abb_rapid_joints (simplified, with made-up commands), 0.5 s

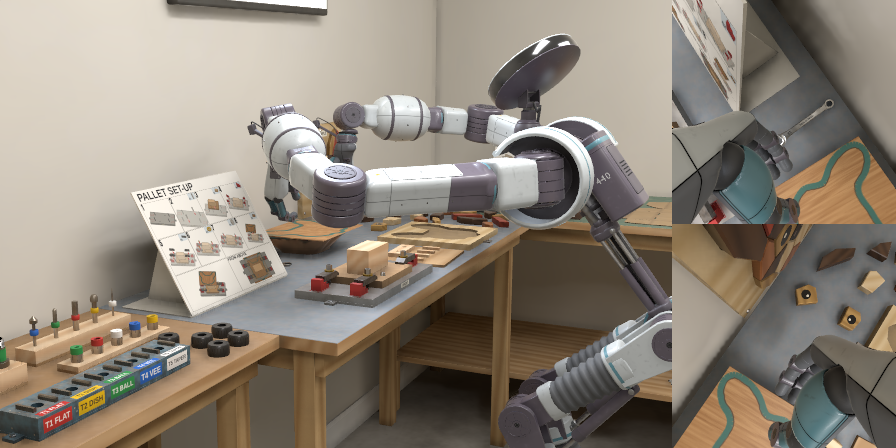R joints -43 135 86 89 107 -85 134, 814 -153 141, 0 77 -64, 0 -64 -77, 35, tips 21 30 153, 34 86 154, 9 86 154. L joints 122 47 -70 96 98 -98 139, 775 156 161, -1 -77 -64, 0 -64 77, 36, tips 21 -30 153, 33 -86 154, 9 -86 154. Torso joints 286. Base. Camera -402 2287 555, 43 -88 -18, -90 -44 -1
T_ROB_R: MoveAbsJ [-42.9,134.5,85.7,89.5,107.3,-85.0,133.8], v10, fine, tool0;
T_ROB_R: g_MoveTo 35.3;
T_ROB_R: Set_thumb [21.3,30.2,152.9];
T_ROB_R: Set_index [33.9,85.9,154.3];
T_ROB_R: Set_middle [9.3,85.9,154.2];
T_ROB_L: MoveAbsJ [121.7,47.3,-69.5,95.8,98.0,-98.1,139.2], v10, fine, tool0;
T_ROB_L: g_MoveTo 36.2;
T_ROB_L: Set_thumb [21.3,-29.6,152.9];
T_ROB_L: Set_index [33.1,-86.0,154.4];
T_ROB_L: Set_middle [9.1,-86.3,154.3];
Set_torso [285.5];
Set_base [0.0,0.0,0.0];

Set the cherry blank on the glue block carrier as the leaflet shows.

T_ROB_R: MoveAbsJ [-43.0,134.5,85.7,89.4,107.4,-84.9,133.7], v10, fine, tool0;
T_ROB_R: g_MoveTo 35.7;
T_ROB_R: Set_thumb [21.3,29.6,153.1];
T_ROB_R: Set_index [33.5,85.5,154.2];
T_ROB_R: Set_middle [8.9,85.6,154.1];
T_ROB_L: MoveAbsJ [120.5,45.3,-70.0,93.3,96.1,-96.5,138.6], v60, fine, tool0;
T_ROB_L: Set_thumb [21.7,-30.0,153.0];
T_ROB_L: Set_index [33.3,-86.7,154.5];
T_ROB_L: Set_middle [9.1,-86.5,154.3];
Set_base [-0.1,0.0,0.0];
